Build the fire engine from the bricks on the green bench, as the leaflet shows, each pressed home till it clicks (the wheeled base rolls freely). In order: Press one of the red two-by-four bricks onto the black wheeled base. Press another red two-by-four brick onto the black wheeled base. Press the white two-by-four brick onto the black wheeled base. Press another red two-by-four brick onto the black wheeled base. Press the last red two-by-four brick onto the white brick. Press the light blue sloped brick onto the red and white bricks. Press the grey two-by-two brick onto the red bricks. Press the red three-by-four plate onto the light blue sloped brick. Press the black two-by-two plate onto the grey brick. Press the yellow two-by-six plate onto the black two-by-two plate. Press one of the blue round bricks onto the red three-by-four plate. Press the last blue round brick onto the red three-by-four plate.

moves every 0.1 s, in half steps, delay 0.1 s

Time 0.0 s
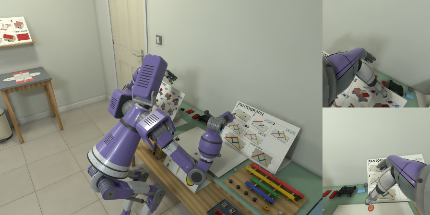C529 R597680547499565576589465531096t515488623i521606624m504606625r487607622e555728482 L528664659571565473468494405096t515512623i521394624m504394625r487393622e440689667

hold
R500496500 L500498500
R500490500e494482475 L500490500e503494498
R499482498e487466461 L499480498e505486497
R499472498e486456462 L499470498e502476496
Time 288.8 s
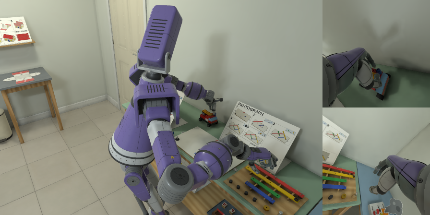C529 R614670432541591495591460514042t515518624i524575625m506576625r490540566e519633377 L607720631519598495477499403012t517472607i517434608m507457574r490460566e520647609

L501506488
L501510497
L500508500
L499506498
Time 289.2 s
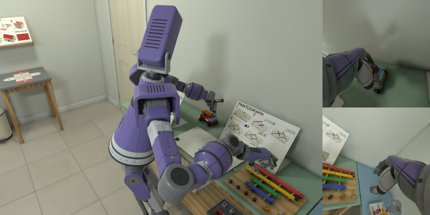C529 R614670432541591495591460514042t515518624i524575625m506576625r490540566e519633377 L607722627518598493477497403012t517472607i517434608m507457574r490460566e521648608

L497508499
L497508499
L497510499
L497512499
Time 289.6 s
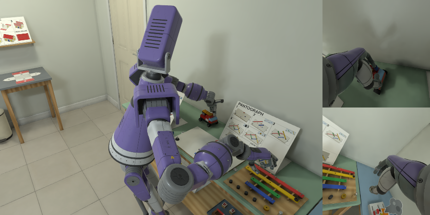C529 R614670432541591495591460514042t515518624i524575625m506576625r490540566e519633377 L607722627518598493477498403012t517472607i518434607m507457574r490460566e521648608

L496512497
L496514497i499499502
Li499499503
hold
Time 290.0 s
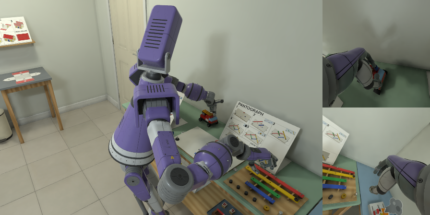C529 R614670432541591495591460514042t515518624i524575625m506576625r490540566e519633377 L607722628519598494477498403011t517472607i518435606m507457574r490460566e521648608

Li499498504
Li499497504
L498510496
L499506498i498496504
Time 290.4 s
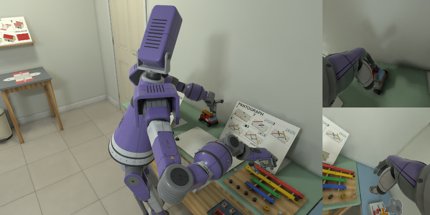C529 R614670432541591495591460514042t515518624i524575625m506576625r490540566e519633377 L607722628519598494477498403011t517472607i518436606m507457574r490460566e521648608

L498506501
L498504501
L500498500i499496503
L500492500
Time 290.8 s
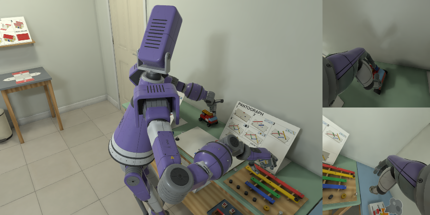C529 R614670432541591495591460514042t515518624i524575625m506576625r490540566e519633377 L607722627518598494477498403012t517472607i517434608m507457574r490460566e521648608

L501492502
Li500499500
Li501502498
hold
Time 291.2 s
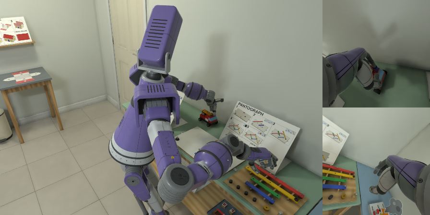C529 R614670432541591495591460514042t515518624i524575625m506576625r490540566e519633377 L607720628518598493477497403013t517472607i517432610m507457574r490460566e520648609

L500498500t500502500i500500498
L493488499502502499500t500504500i499498499
L480478497505504497500
L453486488513508495500
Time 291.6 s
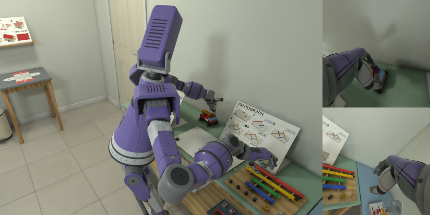C529 R614670432541591495591460514042t515518624i524575625m506576625r490540566e519633377 L605718627519598495476499403017t517475607i517431608m507457574r490460566e518646611

L430500478520514494500i500499500e437478531
L411512463526518493500e432478529
L407516452528520492500
L408520440525524496500
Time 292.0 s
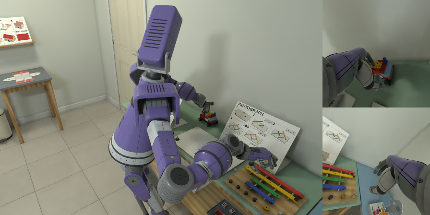C529 R614670432541591495591460514042t515518624i524575625m506576625r490540566e519633377 L588719621525596510465518408018t517476607i517430608m507457574r490460566e504642617

L410520437524524499500
L412522436522524504500
L412522436519524506500
L411520438515524510500
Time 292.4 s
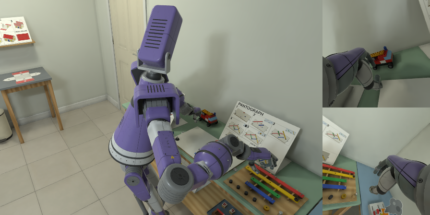C529 R614670432541591495591460514042t515518624i524575625m506576625r490540566e519633377 L569723608526594520449532420018t517476607i517430608m507457574r490460566e495642617

L409518444509524513500e477492503
L404518451502524517500e477480508
L405518462497524520500
L401520475490522523500
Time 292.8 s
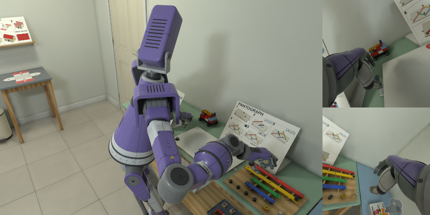C529 R614670432541591495591460514042t515518624i524575625m506576625r490540566e519633377 L548726597519596519432527432018t517476607i517430608m507457574r490460566e490639619

L402522490482520525500
L412528504477516526500
L428532513479512520500
L453534514485508515500
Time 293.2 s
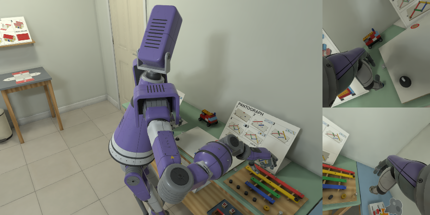C529 R614670432541591495591460514042t515518624i524575625m506576625r490540566e519633377 L529732597504600504421506439018t517476607i517430608m507457574r490460566e485628622

L476530510491504509500
L491518505
L498508501498500501500
hold
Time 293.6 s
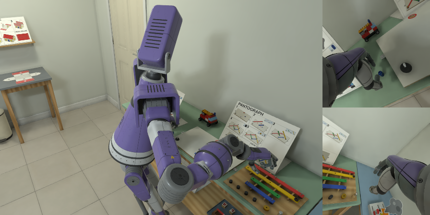C529 R614670432541591495591460514042t515518624i524575625m506576625r490540566e519633377 L525736598500600500420500440018t517476607i517430608m507457574r490460566e485628622

hold
L501498502
hold
hold
hold
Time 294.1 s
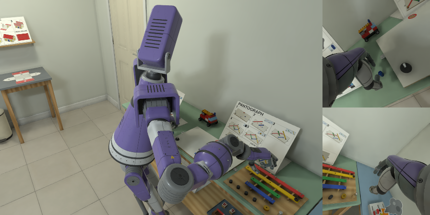C529 R614670432541591495591460514042t515518624i524575625m506576625r490540566e519633377 L526736598500600500420500440018t517476607i517430608m507457574r490460566e485628622

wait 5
L500514500
L500526500
L500528500
L500526500t500497500i500503500
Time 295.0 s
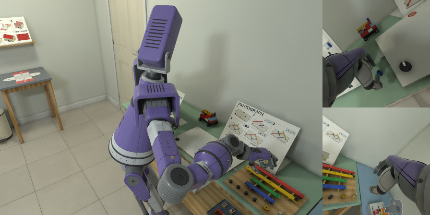C529 R614670432541591495591460514042t515518624i524575625m506576625r490540566e519633377 L526740598500600500420500440018t517476607i517430608m507457574r490460566e485631621

L500522500t501495500i501505500
L500518500i501505500
L500510500i501505500
L500504500t500498500i500505500
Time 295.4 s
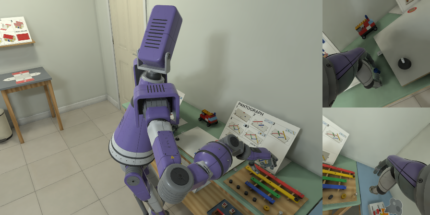C529 R614670432541591495591460514042t515518624i524575625m506576625r490540566e519633377 L526744598500600500420500440010t518471607i518436608m507457574r490460566e485635620

Li500505500
Lt500498500i501505500
Lt500497500i501505500
Lt500496500
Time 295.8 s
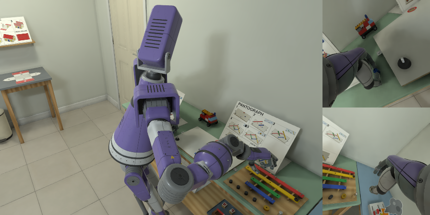C529 R614670432541591495591460514042t515518624i524575625m506576625r490540566e519633377 L526744598500600500420500440005t518469607i519441609m507457574r490460566e485635620

Lt500499498i500502498
Lt500497497i500504497m500500498r500499498
Lt501495497i501506496m500500497r500500497
Lm500500497r500500497
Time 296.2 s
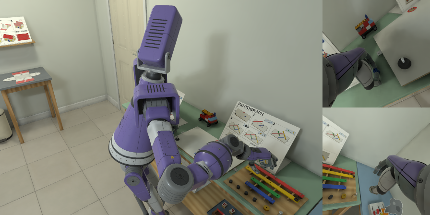C529 R614670432541591495591460514042t515518624i524575625m506576625r490540566e519633377 L526744598500600500420500440004t518468606i518442608m507457573r490460565e485635620

Lt500495498i501507497m500500497r500500497
Lm500500497r500500497
L500498500m500500497r500500497
L500484500
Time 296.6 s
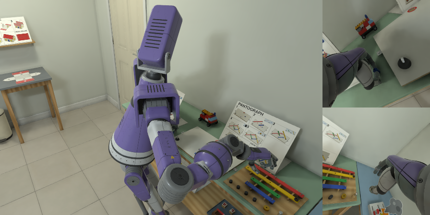C529 R614670432541591495591460514042t515518624i524575625m506576625r490540566e519633377 L526744598500600500420500440003t518467606i518441608m507457569r490460560e485634620

L502464499m500500497r500499497
L510442497503498496500
L520430496507492492500m500500497r500499498
L548434497512480485500
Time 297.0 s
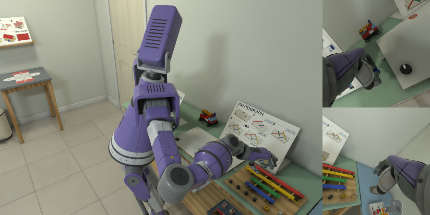C529 R614670432541591495591460514042t515518624i524575625m506576625r490540566e519633377 L528733598503600502422504438003t518467606i518441608m507457565r490459557e485627622

L574446499516468478500m500499498r500499499
L592464508517462477500
L599482520516460478500e538564482
L601490533511460483500m500499499r500499499
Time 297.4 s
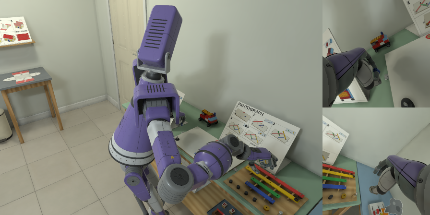C529 R614670432541591495591460514042t515518624i524575625m506576625r490540566e519633377 L546725600516597516442522421004t518467606i518441608m507456564r490458557e490636620

L600494540506460486500
L595496547502462490500
L591494554499462494500
L591492561495462498500
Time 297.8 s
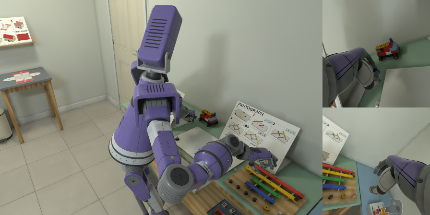C529 R614670432541591495591460514042t515518624i524575625m506576625r490540566e519633377 L568723611518596523470527409004t518467606i518442608m507455563r490457556e499646615

L586490561490462503500
L587486563488460507500e571516476
L586482561482460509500
L582480549480462508500
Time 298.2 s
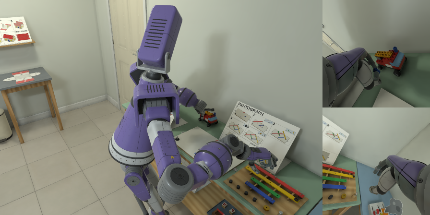C529 R614670432541591495591460514042t515518624i524575625m506576625r490540566e519633377 L586721624507598517497517402004t518467606i518442608m507455563r490457556e514650610

L567484533480466508500
L545496517483474507500
L527504504488484504500
L513504500494492501500
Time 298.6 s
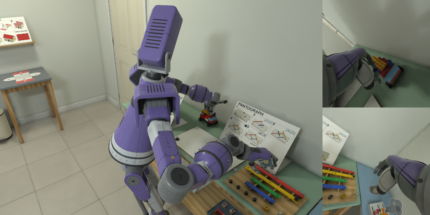C529 R614670432541591495591460514042t515518624i524575625m506576625r490540566e519633377 L597719627499600504516504401004t518467606i518441608m507455563r490457556e528651602

hold
L499500503502500499500
hold
L500500500
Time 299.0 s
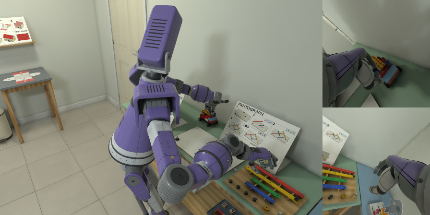C529 R614670432541591495591460514042t515518624i524575625m506576625r490540566e519633377 L597720627499600504517504402004t518467606i518441608m507455563r490457556e529651601

hold
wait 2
L497510499
L497518499
L497520499502500499500
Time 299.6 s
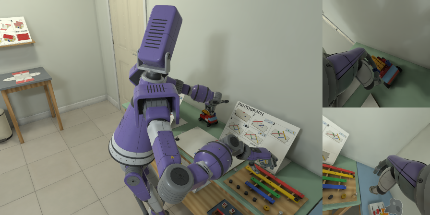C529 R614670432541591495591460514042t515518624i524575625m506576625r490540566e519633377 L597721627499600504517504402004t518467606i518441608m507455563r490457556e529652601

L500518500
L500514500
L500508500
L500504500500498500500i502508495
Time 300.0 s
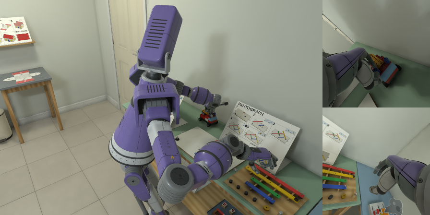C529 R614670432541591495591460514042t515518624i524575625m506576625r490540566e519633377 L597724627500600505517505402004t518467606i518441608m507455563r490457556e529653600

L503504501500496500500
L499504498
L496502497
L496502502500506500500
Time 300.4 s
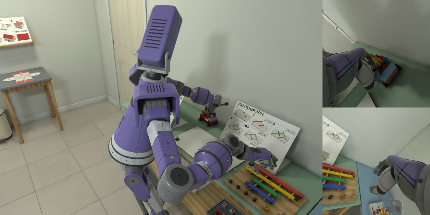C529 R614670432541591495591460514042t515518624i524575625m506576625r490540566e519633377 L597724627500600505519505402004t518467606i519441608m507455563r490457556e530654599

L501502502500510500500
L500504500
L499504498500500500500
L500504500498496501500
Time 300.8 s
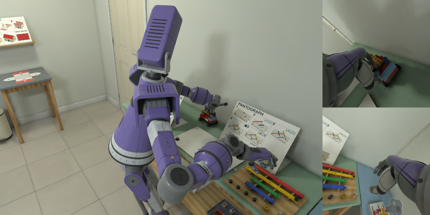C529 R614670432541591495591460514042t515518624i524575625m506576625r490540566e519633377 L597724627500600505515505401004t518467606i519441608m507455563r490457556e529654600

hold
L500504500500498500500
hold
hold
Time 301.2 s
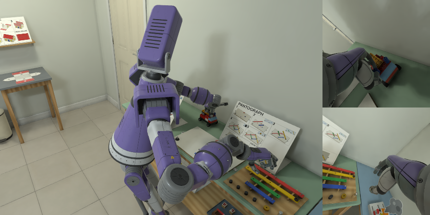C529 R614670432541591495591460514042t515518624i524575625m506576625r490540566e519633377 L597724627500600505517505402004t518467606i519441608m507455563r490457556e529654599

hold
hold
L501506497t500494497i501510495
L501510497t500493497i501511494
